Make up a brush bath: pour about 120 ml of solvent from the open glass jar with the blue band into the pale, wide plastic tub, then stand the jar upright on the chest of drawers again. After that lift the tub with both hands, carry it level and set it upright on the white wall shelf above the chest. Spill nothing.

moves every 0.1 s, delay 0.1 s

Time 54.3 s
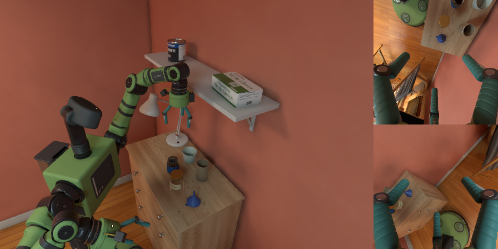C533 R470675350579560515518501402102e380681306 L496636464500600500526500597102e446609502

hold
R500498500 L500498500
R500493500e500493500 L500493500e500493500
R500486500e500486500 L500486500e500485500
R500477500e500478500 L500478500e500477500
R500471500e497467500 L500471500e501473498
R500467500e495461500 L500467500e501472497
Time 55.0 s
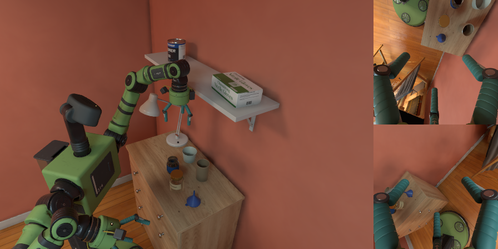C533 R470671350579560515518501402102e380677306 L496632464500600500526500597102e446606502

R500467500e494460500 L500467500e501472497
R500469500e497466500 L500469500e501472499
R500471500e500471500 L500472500e500472500
R500472500e501474500 L500473500e500472501
R500473500e501475500 L500473500e499472501
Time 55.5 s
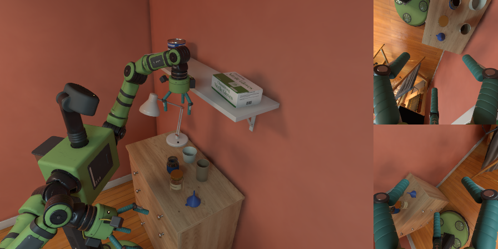C533 R470658350579560515518501402102e378662307 L496619464500600500526500597102e446594501

R500473500e500473500 L500472500e500472500
R500473501e500472500 L500472500e500472500
R500472501e500471500 L500472500e500472500
R500472500e501473500 L500473500e500472500
R500474500e503477500 L500475500e499473501
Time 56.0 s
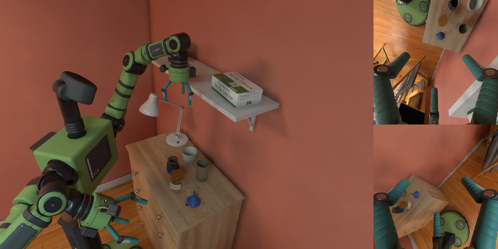C533 R470646350579560515518501402102e379651307 L496608464500600500526500597102e446583501

R501479500e507487500 L500479500e499474504
R501487500e506493500 L500486500e499481504
hold
hold
hold
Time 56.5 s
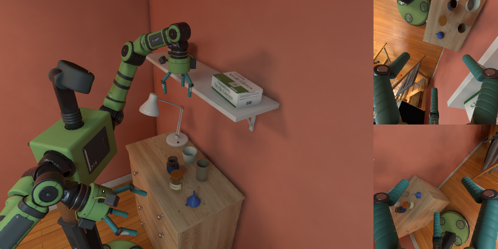C533 R470639350579560515518501402102e380646306 L496600464500600500526500597102e446573502

hold
L501500499
L506500495500498497500
L516501489500494493500e507502495
L528501479499489487500e513504493
L539500469497485482500e519507490
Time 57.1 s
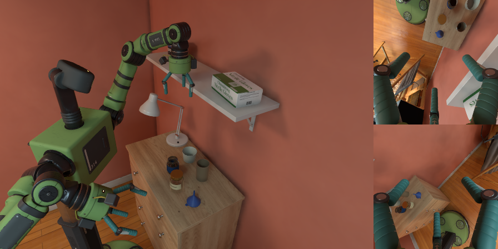C533 R470639350579560515518501402102e380645306 L498600463503600500524499597102e446573501

L548497459493482477500e523510487
L554492451488479474500e526513485
L557487445482478473500e528515485
L556480442476478473500e529517485
L553475442470479475500e528518486
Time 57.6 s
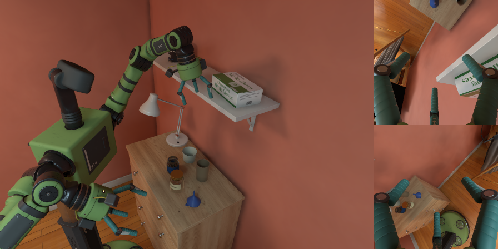C533 R470639350579560515518501402102e380645306 L516599447533594494499506600102e456578495

L548472445467480478500e526519488
L541471452466482482500e523518490
L533472462469486486500e520516493
L525476472474489490500e515514495
L517482482481493493500e511510497
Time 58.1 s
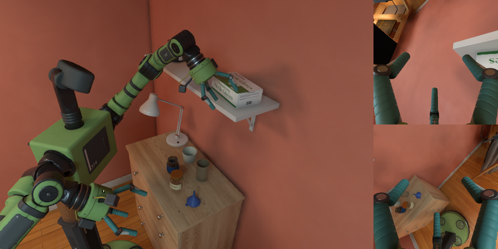C533 R470639350579560515518501402102e380645306 L536587424564571470480553582102e467586489

L510489490
hold
L501498499498500499500
hold
L500500500
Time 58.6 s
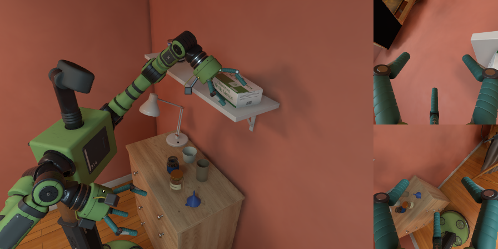C533 R470639350579560515518501402102e380645306 L540583421568564465479564574102e469587488

hold
hold
Le507506499
Le512512497
L500501500e516517495
R500500500 Le516518493
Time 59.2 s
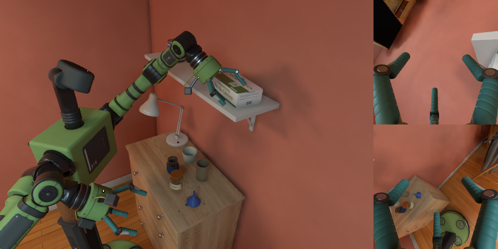C533 R470639350579560515518501402102e380645306 L539583420569563464479564574102e472590488

Le515518491
Le514518489
Le514518487
L499500499e513518486
Le512517484
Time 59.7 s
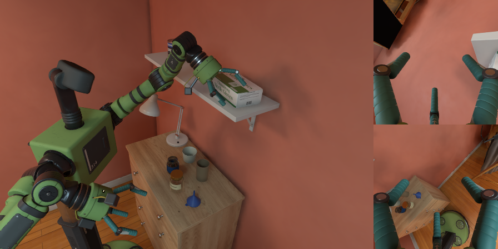C533 R470639350579560515518501402102e380645306 L540583421569563464479564574102e476596485

L500501499e510517483
Le509516482
Le508515480
hold
hold
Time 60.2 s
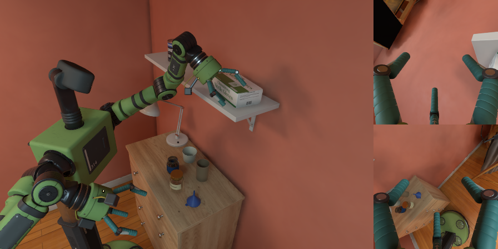C533 R470639350579560515518501402102e380645306 L539583421569563464479565573102e481603478

hold
hold
hold
L498505500499501501460
L496512500497502501460
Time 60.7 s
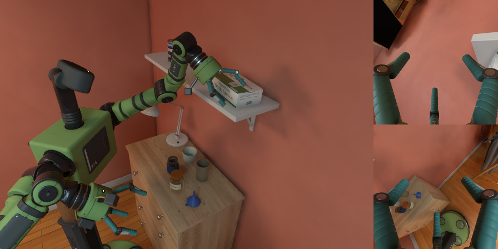C533 R470639350579560515518501402102e380645306 L539583421569563464479565573102e481605476

L493524500495503503460
L490534501492504504460
L488548501489504506466e519547530
L487559501486505508500
L489566500484505509500
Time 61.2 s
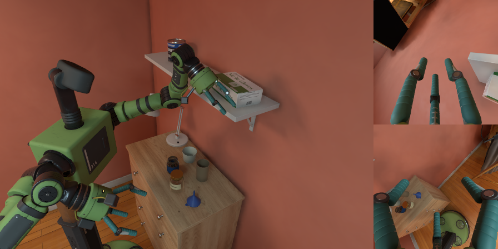C533 R470639350579560515518501402102e380645306 L536596420564562455479571568034e486615483

L490569500484504510500
L493570501484502511500
L495571502484501511500e497570527
L497571505484499511500e491569526
L499570507484498512500
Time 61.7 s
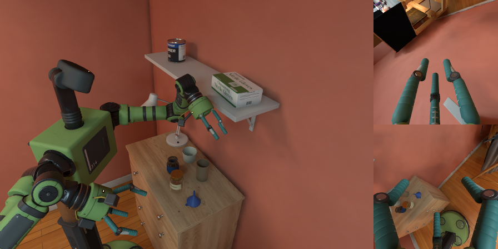C533 R470639350579560515518501402102e380645306 L533624421554558439471581551034e490642496

L500569510484496512500
L501569512484494513500
L501568516484492513500
L501567518484491513500e464555527
L500566522485490513500e459552527
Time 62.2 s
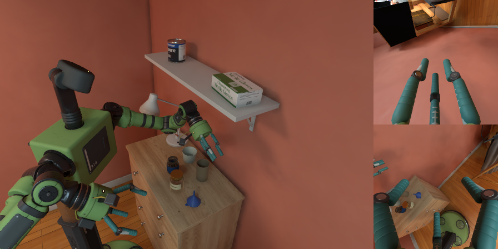C533 R470639350579560515518501402102e380645306 L533652426549552430453584529034e482669508

L500564525485488513500
L500561529485486513500
L498558531486485512500
L498554535486484512500
L496551536487484511500
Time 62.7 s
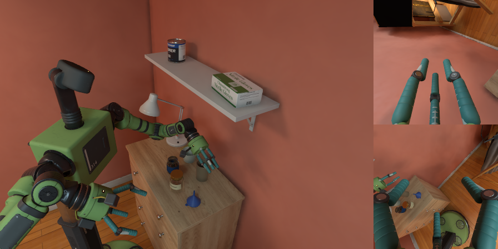C533 R470639350579560515518501402102e380645306 L533679438554545429435576498034e460690521

L495548539487483511500e449525517
L494545540487483510500
L493542542488482510500
L492540544488481509500
L490537545488481509500e447518501
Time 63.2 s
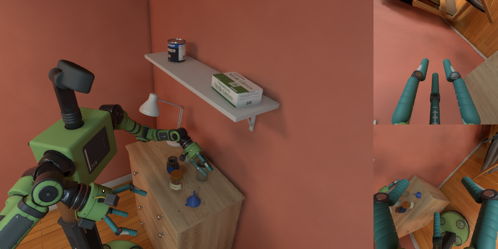C533 R470639350579560515518501402102e380645306 L531696453563541434429564472034e443697526

L489535546488480508500e447518496
L488533548489480508500e448515494
L487532549489480508500
L487529551489479507500
L486528551489479506500
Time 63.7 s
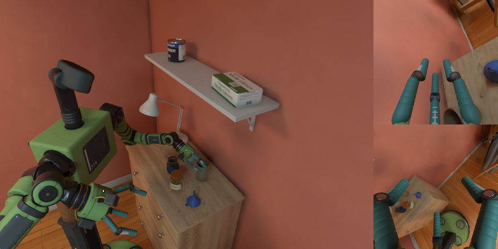C533 R470639350579560515518501402102e380645306 L526710472575539447434549443034e422704526

L485526552489479506500
L483524553490479506500
L482522554490479505500
L481521555490478505500
L481520556490478504500
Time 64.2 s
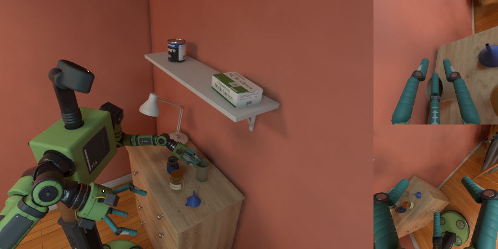C533 R470639350579560515518501402102e380645306 L520720494585539464451533419034e404705523

L480519557490478504500
L480518557490478503500
L479517558490478503500
L478516559490478503500
L477514559491477503500
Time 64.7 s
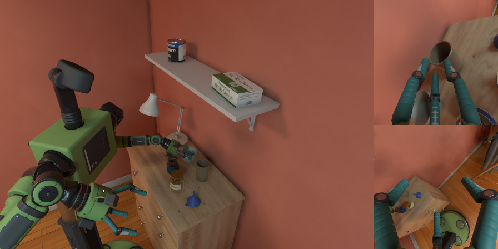C533 R470639350579560515518501402102e380645306 L512727517591540486477518404034e391705517

L476514560491477502500
L476513560491477502500
L476513561491477501500
L476512561491478501500
L479512556493480501500
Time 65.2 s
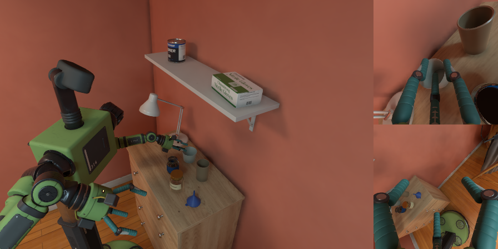C533 R470639350579560515518501402102e380645306 L502732542590542509508504400034e386705511

L483512549494482501500
L489512538495486501500
L494511528497490500500
L498507517498494500500
hold
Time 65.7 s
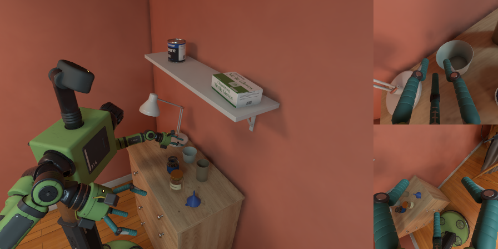C533 R470639350579560515518501402102e380645306 L497737559586544525529497404034e388707508

hold
hold
hold
L506503500498501502500
L513507502496501504500
L522514504494502506500
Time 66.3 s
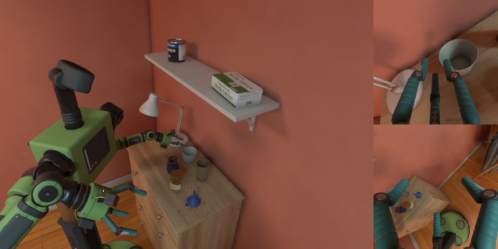C533 R470639350579560515518501402102e380645306 L497738561586544526531496405034e389708508

L527520505493502507500
L527527505494502507500
L524530505495501505500
L518529503
L512523503499500502500
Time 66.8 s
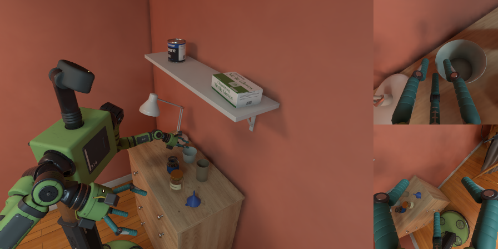C533 R470639350579560515518501402102e380645306 L507746563582553519529490405034e401709514

L507515501
hold
hold
hold
hold
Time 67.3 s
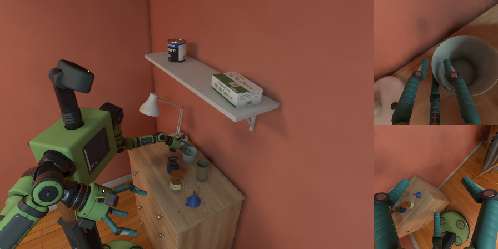C533 R470639350579560515518501402102e380645306 L510752563582555519529490405034e405709515

L500500500500500500466
hold
hold
hold
hold
hold
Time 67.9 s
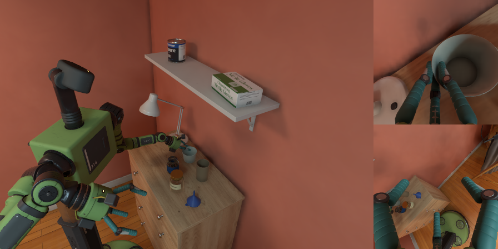C533 R470639350579560515518501402102e380645306 L510752563582555519529490405013e405709515

hold
hold
L497500501
L492500502
L484500504
L477500505500501500500
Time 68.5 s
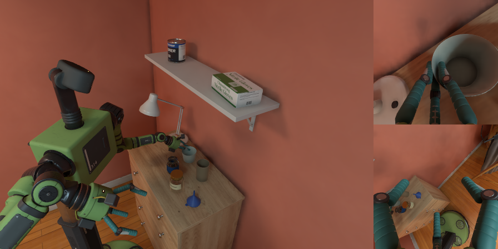C533 R470639350579560515518501402102e380645306 L509752564581555519529490405012e404709516

L468500506
L460500506
L454500504
L451500501
L450500497500501499500
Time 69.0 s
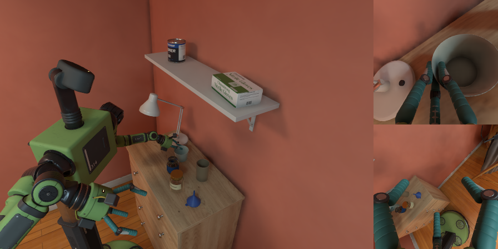C533 R470639350579560515518501402102e380645306 L494752565582555518528490404012e393706517

L450500494
L451500490
L452500485500501500500
L454500480500502500500
L457499476500503500500
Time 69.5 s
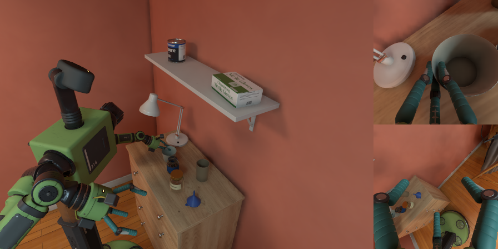C533 R470639350579560515518501402102e380645306 L474752562582555517527490404012e376699512

L460499471500504500500
L465499466500506500500
L471500461500508500500
L478500456500510499500
L485500452499512499500
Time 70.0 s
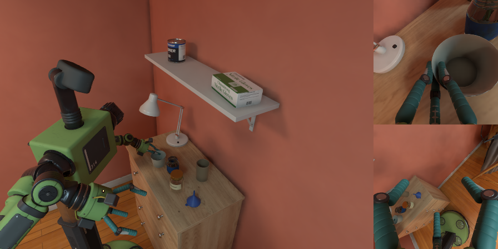C533 R470639350579560515518501402102e380645306 L459752549583555511520490402012e364693502

L493500450499513500500
L502500449499515500500e494496485
L509500449500516500500
L514501450500517500500
L519500452500518500500
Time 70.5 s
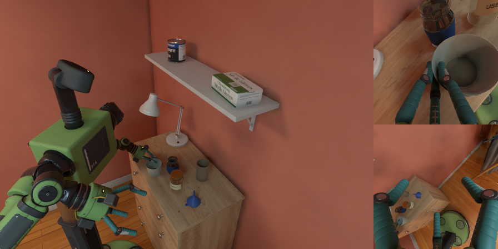C533 R470638350579560515518501402102e381646306 L458752526583555493498490401012e359691493

L521500456500517500500
L521500462500515500500
L518500470499512500500
L514500477499510500500
L510500484
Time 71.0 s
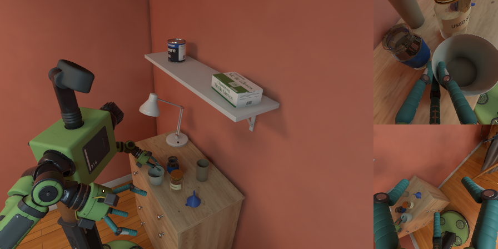C533 R470639350579560515518501402102e381646306 L466753511580555476478490403012e362693497

L505500492500504500500
hold
hold
hold
L500500500500500500524
hold
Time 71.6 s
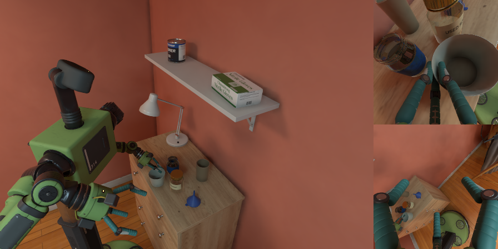C533 R470639350579560515518501402102e381646306 L467753509579555473475490404012e363694498

hold
hold
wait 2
L500499500
L499493501
L497486502501501500500
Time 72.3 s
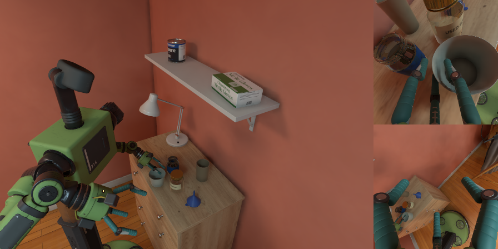C533 R470639350579560515518501402102e381646306 L467753509579555473475490404036e363694498

L494476505502503499500
L491468507504506498500
L489466510507509497500e488483513
L489469512508511497500e491487510
L493480509506509498500e495493506
